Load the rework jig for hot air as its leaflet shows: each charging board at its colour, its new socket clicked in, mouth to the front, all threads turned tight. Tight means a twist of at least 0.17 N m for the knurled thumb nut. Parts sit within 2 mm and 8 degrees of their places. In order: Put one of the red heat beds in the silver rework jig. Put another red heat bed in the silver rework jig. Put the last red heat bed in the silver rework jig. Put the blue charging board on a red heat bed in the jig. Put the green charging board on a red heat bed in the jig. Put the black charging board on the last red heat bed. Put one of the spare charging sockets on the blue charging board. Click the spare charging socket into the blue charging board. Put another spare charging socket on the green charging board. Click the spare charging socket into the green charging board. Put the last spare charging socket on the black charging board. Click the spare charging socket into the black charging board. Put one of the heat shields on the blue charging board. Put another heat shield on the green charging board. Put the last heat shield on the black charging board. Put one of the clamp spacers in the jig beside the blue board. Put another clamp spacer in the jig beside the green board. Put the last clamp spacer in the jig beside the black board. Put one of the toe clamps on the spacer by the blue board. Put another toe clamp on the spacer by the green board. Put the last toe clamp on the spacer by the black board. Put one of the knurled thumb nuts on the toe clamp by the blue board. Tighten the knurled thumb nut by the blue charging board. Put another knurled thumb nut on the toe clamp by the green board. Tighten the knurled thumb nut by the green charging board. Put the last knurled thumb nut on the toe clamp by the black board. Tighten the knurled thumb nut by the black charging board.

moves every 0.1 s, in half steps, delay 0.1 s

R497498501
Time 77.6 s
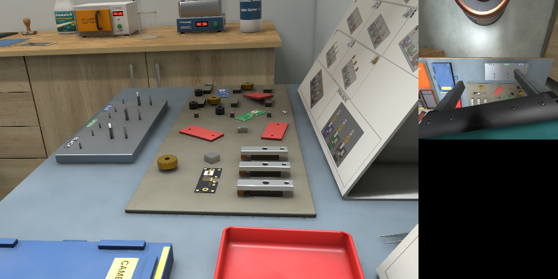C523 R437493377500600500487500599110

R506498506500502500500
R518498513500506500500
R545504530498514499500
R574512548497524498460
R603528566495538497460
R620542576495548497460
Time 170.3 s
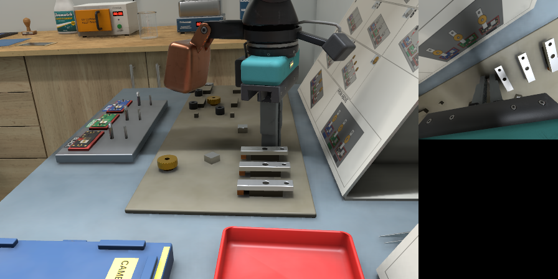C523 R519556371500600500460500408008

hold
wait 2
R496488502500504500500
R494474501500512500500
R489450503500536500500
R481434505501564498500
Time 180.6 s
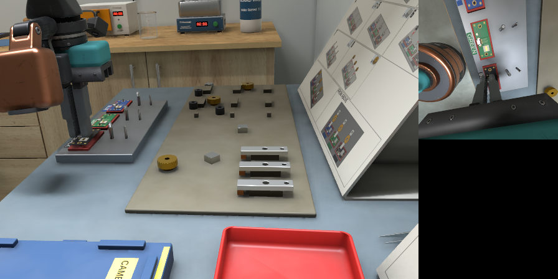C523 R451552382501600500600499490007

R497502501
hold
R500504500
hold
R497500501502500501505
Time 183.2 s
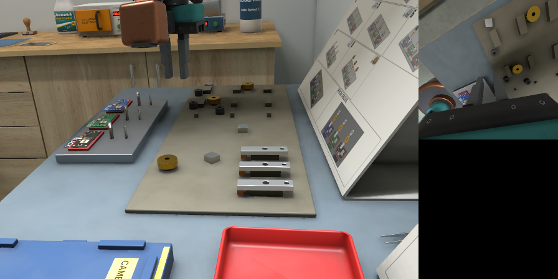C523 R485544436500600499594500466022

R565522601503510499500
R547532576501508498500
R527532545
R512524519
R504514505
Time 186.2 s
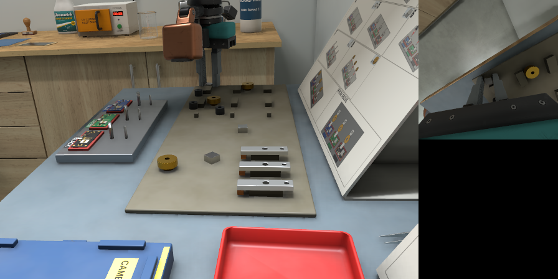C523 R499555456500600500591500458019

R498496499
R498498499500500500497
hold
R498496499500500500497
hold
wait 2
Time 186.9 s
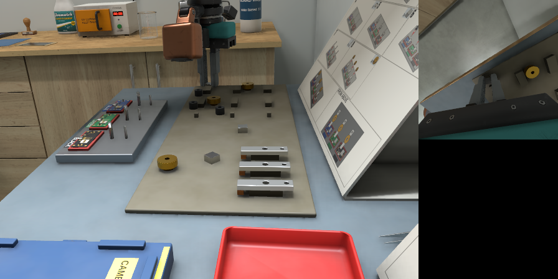C523 R499555456500600500591500458015

R496488495501500498506
R492474490501498498500
R475452475501494498500
R455438458500490500500
R428440434500484500500
R407452415499480502500
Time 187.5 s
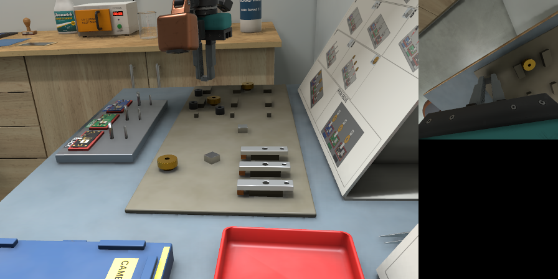C523 R496549454500600500592500460015

R395472403499476502500
R391486398499476502500
R390494397499474502500
R391498398500476500500
R398502407500476500500
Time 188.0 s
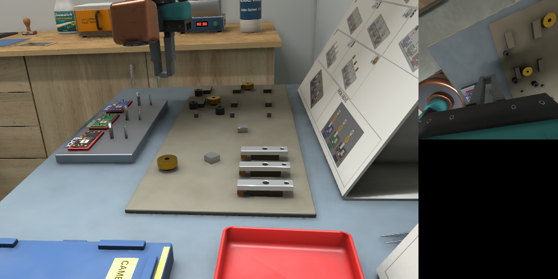C523 R475543434500600501597500476015

R411508419498480499500
R435520441497486501500
R458530462497492501500
R478532482499496502500
R491522492
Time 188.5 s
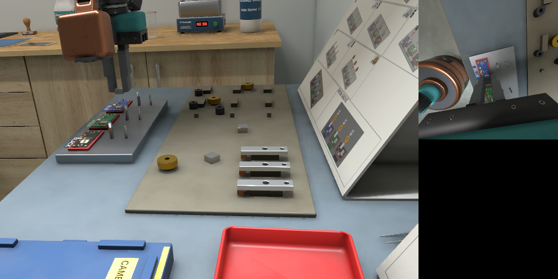C523 R458547419500600500599500489015

R497512498
hold
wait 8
R497498501
hold
hold
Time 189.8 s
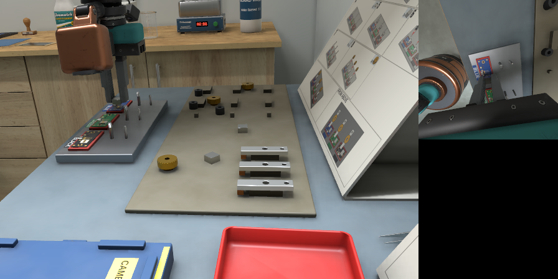C523 R457550418499600500599501490015

R498500499
R500504500
R500508500
R498510499
hold
hold
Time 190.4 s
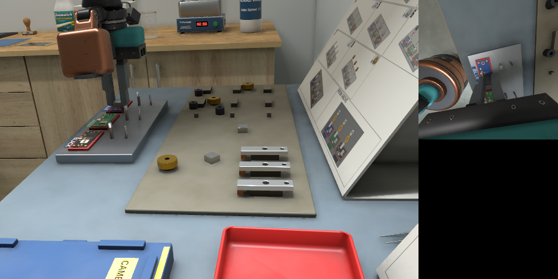C523 R458552418499600500600501490015

R498498499
hold
hold
R498498499500500500510
R498498499500500500505
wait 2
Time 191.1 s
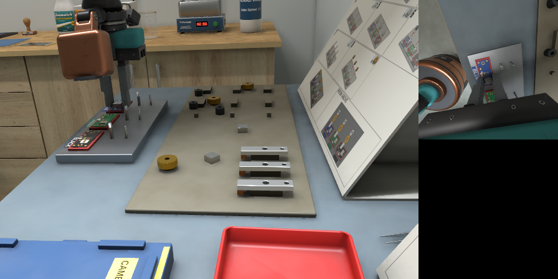C523 R458552418499600500600501490020

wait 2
R498486499
R501474498
R514464492
R533464480
R565474463
R595486445500500500503
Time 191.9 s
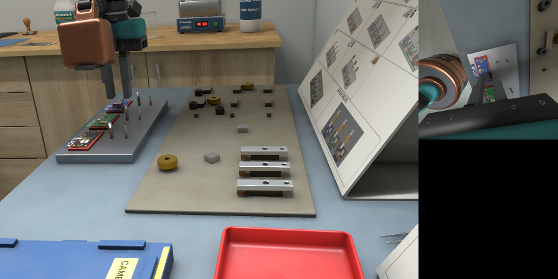C523 R460547417499600500600501490020

R618494434
R629498427
R632498426
R635498426
R632500426499500497500
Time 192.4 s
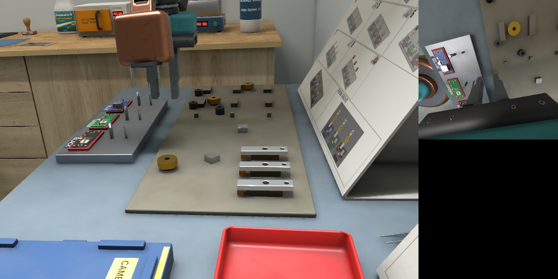C523 R484546404499600500600501490023

R626504429
R604516442
R578526457
R545528476
R519522488
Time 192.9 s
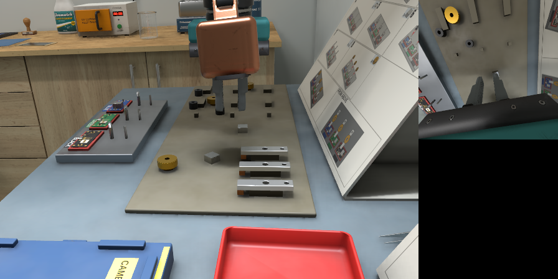C523 R508548390499600500600501490023

R505512496
hold
R499500502
hold
hold
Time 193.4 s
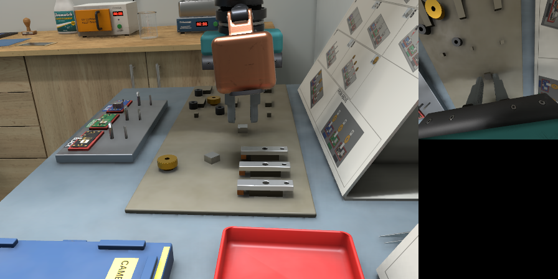C523 R511552389500600500600500490023

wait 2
R497500501
R497504501
R497510501
R497516501
R497516501
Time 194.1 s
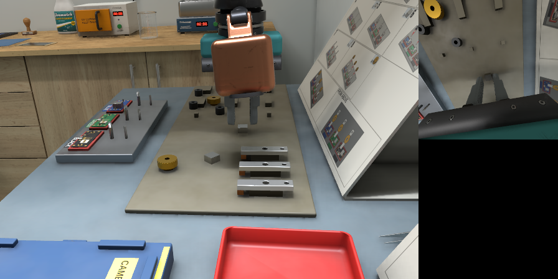C523 R511553389500600500600500490023

R498512499
hold
hold
R499498502
R499498502500500500497
hold
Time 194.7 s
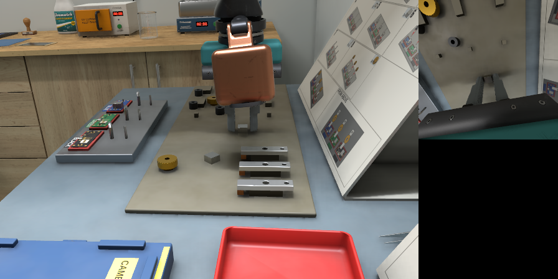C523 R511555389500600500600500490023

R497498501500500500496
hold
R497496501500500500497
hold
R498496499500500500497
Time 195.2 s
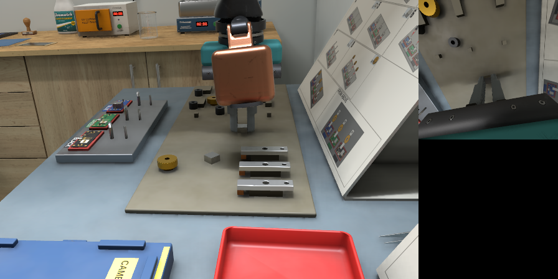C523 R511555389500600500600500490015

hold
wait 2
R494486501500500500506
R486472503
R458454507
R427448512
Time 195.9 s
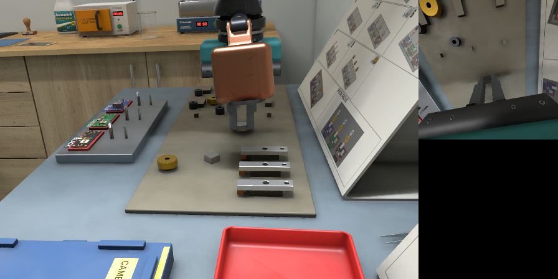C523 R511554389499600500600500490015

R389456516
R363472521
R346488525
R339494525
R339498525
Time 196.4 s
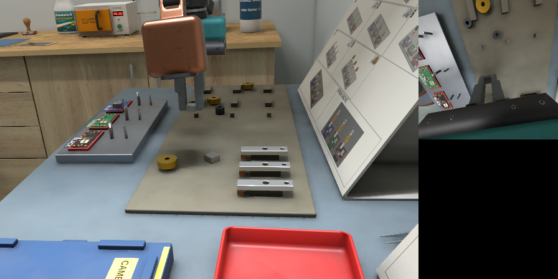C523 R489547392500600500600500490015

R347498523
R371504519500502500500
R402510515
R441518508
R472518504501500503500
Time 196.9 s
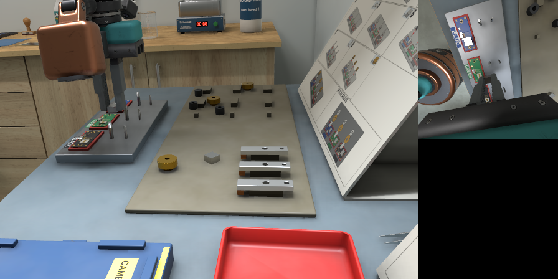C523 R459547397501600500599499489015

R490512501
hold
hold
hold
hold
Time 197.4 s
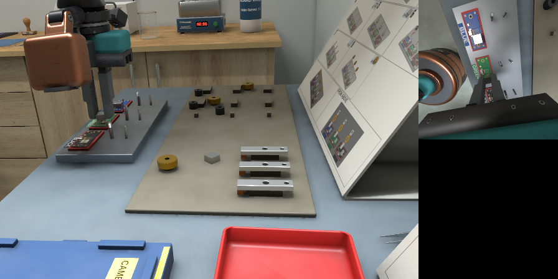C523 R455550397499600500599501489015

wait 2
R499498502498500499500
R499500502496498500500
R499504502
R498510499
R498512499
R498510499
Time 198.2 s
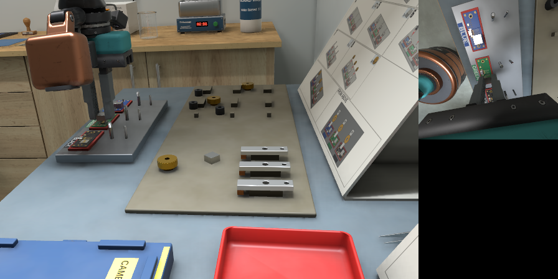C523 R456551397499600498600500490015

hold
R497504501
hold
hold
R497494501
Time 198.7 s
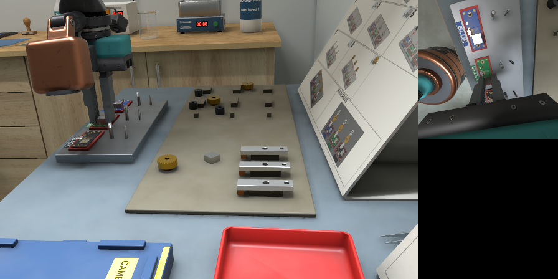C523 R456552397500600498600500490015

R497488501
R497484501497500501500
R498486499494502501500
R498494499
hold
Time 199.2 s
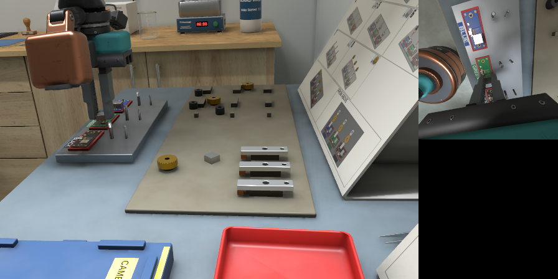C523 R455550397499600497600500490015

R497500501
hold
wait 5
R500498500497498498500
R500498500496498500500
R500502500496498500500
